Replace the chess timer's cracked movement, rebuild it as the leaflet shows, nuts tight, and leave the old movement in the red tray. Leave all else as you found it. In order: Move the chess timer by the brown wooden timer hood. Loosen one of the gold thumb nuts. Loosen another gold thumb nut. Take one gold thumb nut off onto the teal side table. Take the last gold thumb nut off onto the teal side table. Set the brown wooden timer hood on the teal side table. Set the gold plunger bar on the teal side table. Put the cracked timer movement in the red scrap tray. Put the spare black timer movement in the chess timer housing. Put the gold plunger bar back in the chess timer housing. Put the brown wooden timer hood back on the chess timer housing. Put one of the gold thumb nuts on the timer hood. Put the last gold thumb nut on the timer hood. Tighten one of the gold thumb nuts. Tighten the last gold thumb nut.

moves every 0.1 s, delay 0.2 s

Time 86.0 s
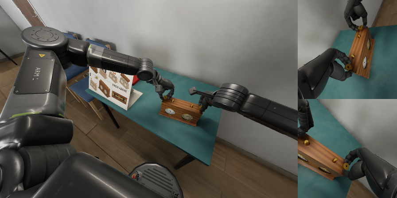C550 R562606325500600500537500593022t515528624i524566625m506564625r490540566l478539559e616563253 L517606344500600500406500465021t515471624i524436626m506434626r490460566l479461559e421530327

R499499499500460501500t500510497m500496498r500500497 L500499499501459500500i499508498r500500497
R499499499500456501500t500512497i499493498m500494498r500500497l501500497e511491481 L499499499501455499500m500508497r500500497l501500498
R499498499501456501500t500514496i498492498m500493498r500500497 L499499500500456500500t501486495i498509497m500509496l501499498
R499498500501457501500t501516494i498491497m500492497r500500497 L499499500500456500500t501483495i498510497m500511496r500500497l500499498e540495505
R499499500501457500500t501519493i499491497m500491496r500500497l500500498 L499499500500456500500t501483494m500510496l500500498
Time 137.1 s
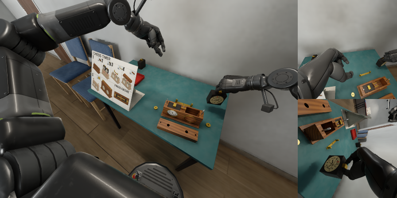C549 R590598346515584552404500529005t516532624i517557625m507545563r490543556l478542551e624554240 L509550364550584480461501408016t515475624i515431626m507457574r490460566l478461559e405525318

B532544536
B535549539
B538553542
B540555544
B541557545
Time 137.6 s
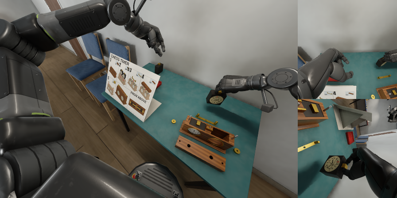C550 R590598346515584552404500529005t516532624i517557625m507545563r490543556l478542551e625554236 L509550364550584479461500408016t515475624i515431626m507457574r490460566l478461559e407525316

B539555544
B539555544
B537552542
B534548539
B530542534
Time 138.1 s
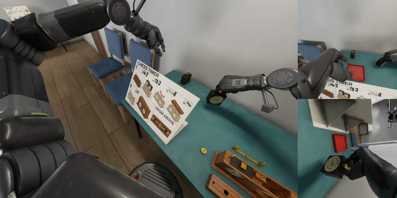C550 R590598345516584552404500529005t516532624i517557625m507545563r490543556l478542551e626554235 L509550363550584479461500408016t515475624i515431626m507457574r490460566l478461559e408525315

B527536529
B522528523
B516521517
B509513510
hold
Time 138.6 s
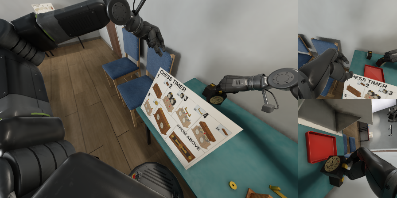C550 R591598344516584552404500529005t516532624i517557625m507545563r490543556l478542551e625554237 L510550363551584479461500408016t515475624i515431626m507457574r490460566l478461559e406525315

hold
hold
hold
hold
hold
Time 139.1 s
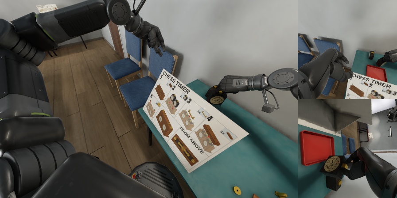C550 R591598345516584552404500529005t516532624i517557625m507545563r490543556l478542551e624554241 L509550363550584479461501408016t515475624i515431626m507457574r490460566l478461559e404525318

hold
hold
hold
hold
R499499499
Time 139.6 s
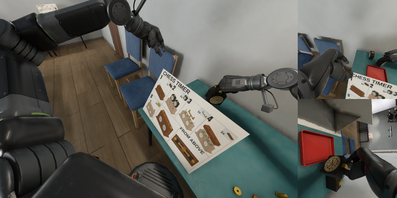C550 R590598345516584552404500529005t516532624i517557625m507545563r490543556l478542551e624554241 L509550363550584479461500408016t515475624i515431626m507457574r490460566l478461559e405525317

R493500497
R485502494500501500500
R475505491501502500500t503516494
R466508488501503500500
R461512486501503500500
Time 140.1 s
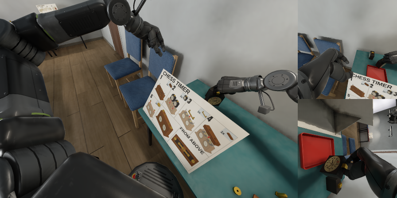C550 R586599344516584552404500530005t516532624i517557625m507545563r490543556l478542551e624554240 L509550363550584479461500408016t515475624i515431626m507457574r490460566l478461559e405525317

R463517487500503501500
R477523492e498503505
R492526497500500500500e498507504
R499524499e498509503
R500520498
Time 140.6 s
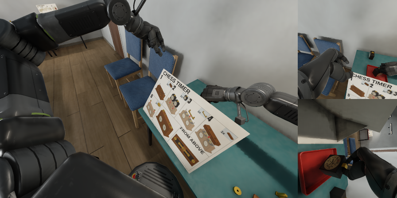C550 R571609339518584552406500534004t518532623i517558625m507545563r490543556l478542551e624554241 L509550363550584479461500408016t515475624i515431626m507457574r490460566l478461559e405525318

R500513498
R500506499
R500502499
Rt500515495
hold
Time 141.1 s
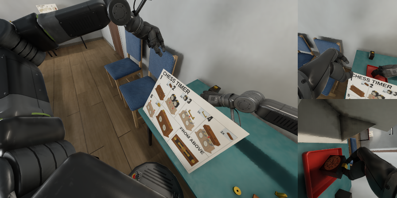C550 R571617339518584552406500533004t518532623i517558625m507545563r490543556l478542551e623558242 L509550363550584479461500408016t515475624i515431626m507457574r490460566l478461559e405525318

hold
Rt501508498i501492497
Rt501500500i501500500
R500499499t500499500i500501500
R500497499t500499500i500502500
R500492500t500498500i499502500
R500483500t500498500i500502500
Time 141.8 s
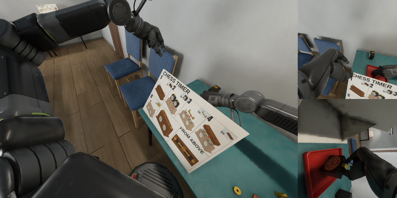C550 R571617339518584552406500533007t517530624i517559626m507545563r490543556l478542551e623558242 L509551364550584479461500408016t515475624i515431626m507457574r490460566l478461559e405525318

R500472500500501501500t499493500i499509500m500498503r500499504l501498502
R501463500500503501500m500499503l501498503
R505454504500507503500t498497501m500498507r500497504l500498506e501479499
R508451508500511505500i499502500m499499507r500499505e500478500
R509464509499514507500m499500506r500499505e500484499
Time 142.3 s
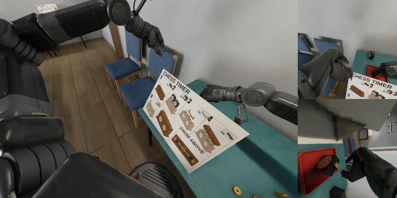C550 R572604339518584551407499536017t517524624i516568626m507544566r490542559l479540554e624554241 L509550363550584479461500408016t515475624i515431626m507457574r490460566l478461559e405525318

R508481508499515508500m500500502r500500504l501500502
R509493508499516508500m500501502l501500502
R510497509500517508500
R510498509500518508500r500500501
R510499509500517508500m500500501
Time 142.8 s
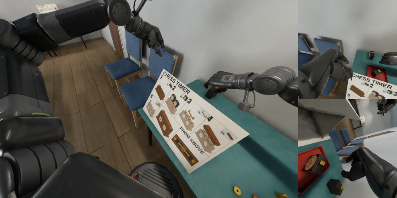C550 R576592344520587544421488559017t515524625i515569626m506543573r490540565l479539559e624547241 L509551364550584479461500408016t515475624i515431626m507457574r490460566l478461559e405525318

R510499509499517508500
R510498510499517509500
R510498510500517509500
R511499509500517508500
R511499509499517508500e497501507
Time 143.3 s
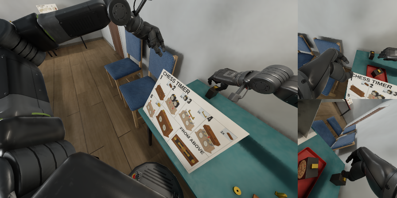C550 R582592350519591537446478581017t515524625i515569626m506543574r490540566l479539559e623548243 L509551363550584479461500408016t515475624i515431626m507457574r490460566l478461559e405525318

R510498510499517508500e496500508
R510498510500517508500
R510498509500517508500
R511500509499517508500
R511499509499517508500
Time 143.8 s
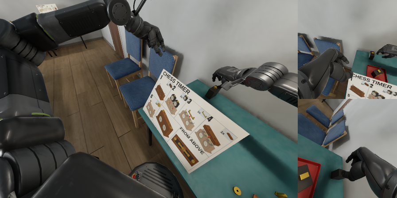C550 R587592355515594531477473594017t515524625i515569626m506543574r490540566l479539559e621550246 L509550363550584479461500408016t515475624i515431626m507457574r490460566l478461559e405525318

R511498509499517508500
R511499509499517508500
R511499509500517508500
R510499510500517508500
R511498509499518508500e492498512
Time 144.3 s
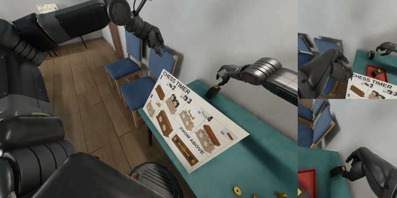C550 R593592360509597525511475596017t515524625i515569626m506543574r490540566l479539559e618552251 L509551363550584479461500408016t515475624i515431626m507457574r490460566l478461559e405525318

R511498509499517508500e491497514
R511498509499517508500e491499512
R511499509499517508500e490500513
R511499509500517508500
R511498509500517508500
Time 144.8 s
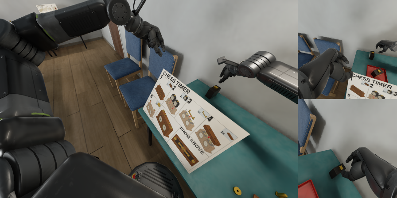C550 R598592365501598521544481588017t515524625i515569626m506543574r490540566l479539559e614552257 L509550363550584479461500408016t515475624i515431626m507457574r490460566l478461559e405525317

R510499509499517508500
R510499508499517508500
R509501507499517507500
R509505505499516507500
R509520506500514507500
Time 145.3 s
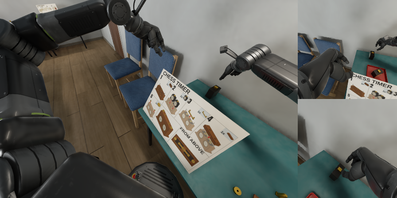C550 R604592370493598521571491570017t515524625i515569626m506543574r490540566l479539559e608552264 L509550363550584479461500408016t515475624i515431626m507457574r490460566l478461559e405525317

R510534508500512506500
R509535506500509504500
R505523504500506502500
R502511500500503501500e495502504
hold
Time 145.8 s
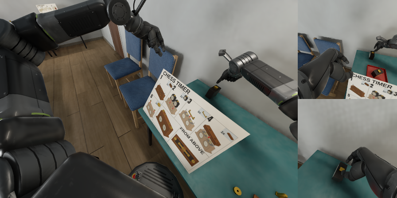C550 R608604374487597522585499553017t515524625i515569626m506543574r490540566l479539559e602558270 L509550363550584479461500408016t515475624i515431626m507457574r490460566l478461559e405525317

hold
hold
R501499499
hold
R500502500
R500508500
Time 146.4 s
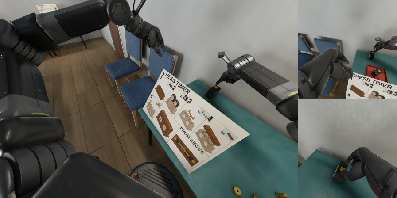C550 R608607374487597522586500551017t515524625i515569626m506543574r490540566l479539559e601558271 L509550363550584479461500408016t515475624i515431626m507457574r490460566l478461559e405525317

R500515500
R500520500
R501520500501500500500
R501517499
R500510498
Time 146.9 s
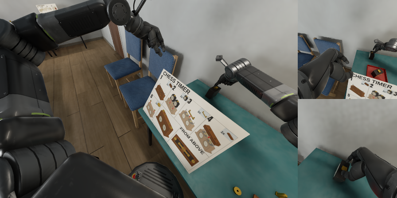C550 R608613375487597522586500551017t515524625i515569626m506543574r490540566l479539559e599561272 L509550363550584479461500408016t515475624i515431626m507457574r490460566l478461559e405525317

hold
hold
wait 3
R501499499
hold
R501499499
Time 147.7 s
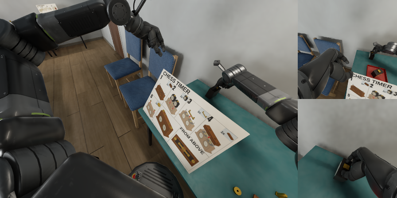C550 R608618375487597522586500551017t515524625i515569626m506543574r490540566l479539559e599564272 L509550363550584479461500408016t515475624i515431626m507457574r490460566l478461559e405525317

hold
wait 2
Rt500506500i500495500
hold
Rt500506500i500494500
Rt500505500i500494500
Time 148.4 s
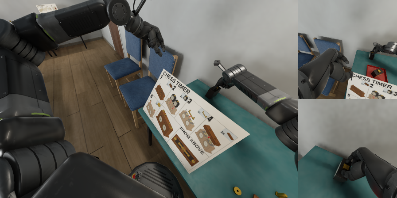C550 R609618375487597522586500551013t515527625i515567626m506543574r490540566l479539559e599564272 L509550363550584479461500408016t515475624i515431626m507457574r490460566l478461559e405525317

Rt499505500i500494500
Rt499501500i500494500
hold
Rt500508497i501493497m500500499r500500499
Rt501516495i502488495m500500497r500500497l500500498
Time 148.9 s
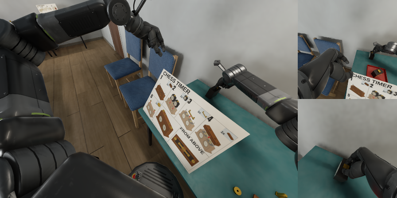C550 R609618375487597522586500551005t515531625i515560626m506543574r490540566l479539559e599564272 L509550363550584479461500408016t515475624i515431626m507457574r490460566l478461559e405525317

Rt502521493i503484493
Rt502519494m500500497r500500497l501500497
Rm500500497r500500497
Rm500500497r500500497l501501498
Rm500500497r500500497l500500498
Rt501513496i502488496m500500497r500500497l500500498
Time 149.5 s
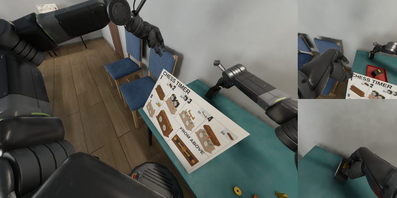C550 R609618375487597522586500551003t515533624i516559625m506544570r490540562l479539556e599564272 L509550363550584479461500408016t515475624i515431626m507457574r490460566l478461559e405525317

R500494499t501508498i501493498m500500497l500500498
R500487499m500500497r500501498l500501498
R500478498t501509497i501491497m500500497
R499472497500499500500i501492498m500501498l500501499
R497473495500494500500t501511497i501490497r499501499l500501499
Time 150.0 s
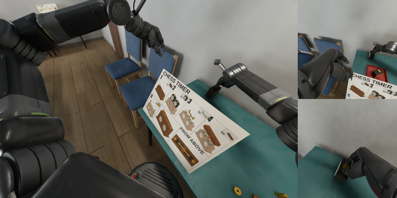C550 R609616375487597522586500551004t515533625i516559626m507544566r491540558l479540553e599563272 L509550363550584479461500408016t515475624i515431626m507457574r490460566l478461559e405525317

R494482493500488500500t501512497i502488496m500501499e512491491
R494490491500483500500t501513496i502486495r499501499l500501499
R494491490500481500500t502515495i503485494r500501499
R493491490500481500500t502517494i503483493
R492491490500482501500t502518494r500501499
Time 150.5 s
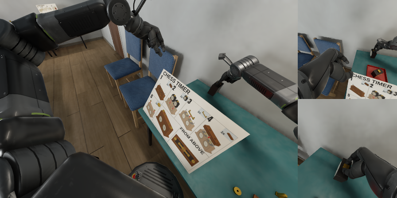C550 R607606373484597520577500564004t515533624i516559626m507545563r490542557l478542551e605559268 L509550363551584479461500408016t515475624i515431626m507457574r490460566l478461559e405525317

R492491490500482501500
R493491490501482500500
R492490490501481500500
R492491490500481501500
R492491490500482501500
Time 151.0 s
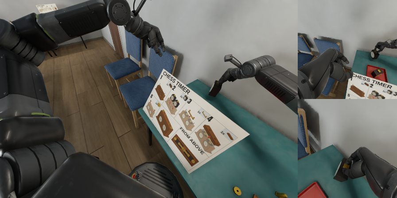C550 R603602368478597514552499585004t515534624i516559625m507545563r490543556l478542551e611559261 L509550363550584479461500408016t515475624i515431626m507457574r490460566l478461559e405525317

R492491490500482500500e504497495
R492491490500481500500
R492490490500481500500
R492491490500482500500
R492491490500482500500
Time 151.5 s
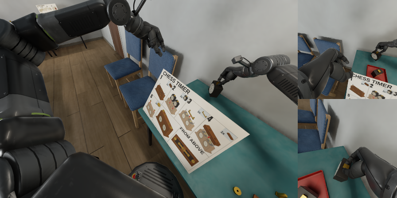C550 R598598363475597506520499598004t515534624i516559625m507545563r490543556l478542551e613558258 L509550363550584479461500408016t515475624i515431626m507457574r490460566l478461559e404525317

R491491490500481500500
R491491490500482500500
R491491490500482500500
R491491490499482500500
R492491491499481501500
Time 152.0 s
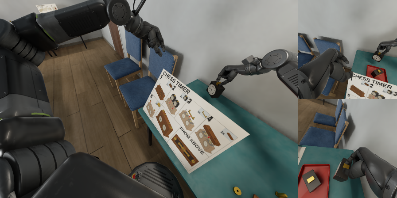C550 R594594358475597497487499599004t515534624i516559625m507545563r490543556l478542551e613559258 L509550363550584479461500408016t515475624i515431626m507457574r490460566l478461559e405525317

R492491491500481501500
R491491490500481500500
R491491489500482500500
R491491490500482500500
R491491490500482500500
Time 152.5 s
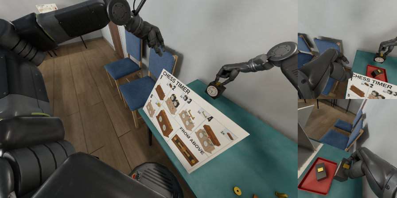C550 R589590353477597488454500589004t515534624i516559625m507545563r490543556l478542551e610558262 L509550363550584479461500408016t515475624i515431626m507457574r490460566l478461559e405525317

R491490490500482500500e490490511
R491491489500482500500
R491491489500482500500
R491491490500481500500
R492491490500482500500
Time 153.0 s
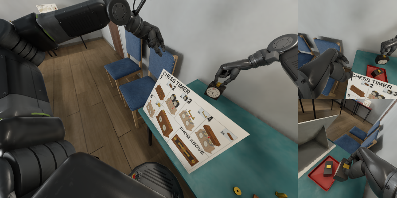C550 R585586348482597482428500569004t515533624i516559625m507545563r490543556l478542551e606555267 L509550363550584479461500408016t515475624i515431626m507457574r490460566l478461559e405525317

R491492490499483500500
R493492491500486500500
R495494493500490500500
R498496495500494500500
R499498497
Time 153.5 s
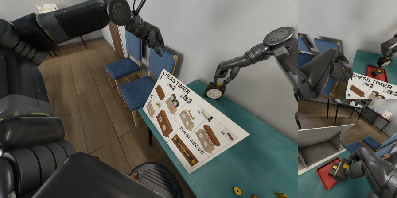C550 R581583344488597477411500546004t515533624i516559625m507545563r490543556l478542551e599552272 L509550363550584479461500408016t515475624i515431626m507457574r490460566l478461559e405525317

hold
Rt503518494
hold
hold
hold
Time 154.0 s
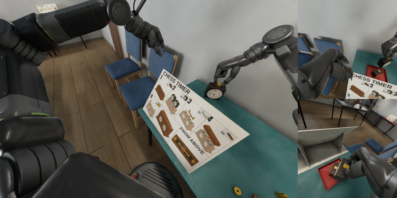C550 R580582342490597476408500539004t515533624i516559625m507545563r490543556l478542551e598551273 L509550363550584479461500408016t515475624i515431626m507457574r490460566l478461559e405525317

R499499498
hold
hold
hold
B499498499
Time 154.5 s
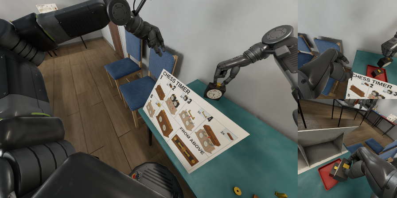C550 R580582342490597476408500539004t516533624i516559625m507545563r490543556l478542551e599551273 L509550363550584479461500408016t515475624i515431626m507457574r490460566l478461559e405525317

B494493494
B488485488
B482477481
B476470475
B470464469
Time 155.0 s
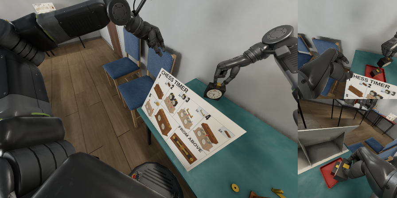C550 R580582342490596476408500539004t516533624i516559625m507545563r490543556l478542551e600551271 L510551363551584479461500408016t515475624i515431626m507457574r490460566l478461559e406525315

B465459465
B461455461
B458451458
B456449456
B456448456
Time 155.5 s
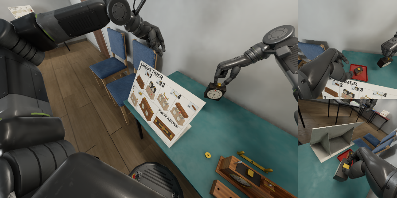C550 R580582342489597476408500539004t516533624i516559625m507545563r490543556l478542551e599552272 L509550363550584479461500408016t515475624i515431626m507457574r490460566l478461559e405525316

B455447455
B456448456
B458451458
B462455461
B465459464
